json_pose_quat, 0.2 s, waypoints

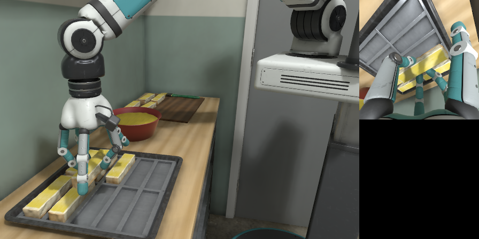R 386 577 925, 0 0 -100, 93 36 0, 32, tips 0 -24 145, 96 -31 142, 14 20 146, -13 20 146, -100 -33 140. Base. Camera -24 902 1205, 49 -80 -34, -85 -52 2
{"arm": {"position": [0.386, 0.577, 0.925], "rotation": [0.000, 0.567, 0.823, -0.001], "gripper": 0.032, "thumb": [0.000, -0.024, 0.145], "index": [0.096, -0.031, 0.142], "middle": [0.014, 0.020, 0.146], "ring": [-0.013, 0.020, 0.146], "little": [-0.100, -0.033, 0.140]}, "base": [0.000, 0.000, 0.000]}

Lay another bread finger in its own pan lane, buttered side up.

{"arm": {"position": [0.381, 0.587, 0.892], "rotation": [-0.002, 0.567, 0.823, 0.001], "gripper": 0.018, "thumb": [0.000, -0.021, 0.144], "middle": [0.014, 0.018, 0.145], "ring": [-0.011, 0.018, 0.145], "little": [-0.103, -0.034, 0.137]}}
